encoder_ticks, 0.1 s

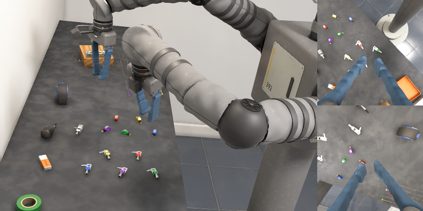R joints 123 -20 134 87 31 77 86, 578 -344 178, -1 0 -100, 45 -90 0, 20. L joints 96 22 -85 90 -102 107 -118, 483 -7 224, -22 -24 -94, -46 88 -12, 20. Camera 770 1021 853, -25 -83 -49, -97 22 12
3451,1822,3578,3036,2404,2923,3028,20,3137,2299,1084,3074,889,3271,706,20

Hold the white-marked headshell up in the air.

3418,1809,3629,2981,2411,2884,2983,20,3098,2299,1112,3037,895,3243,820,20
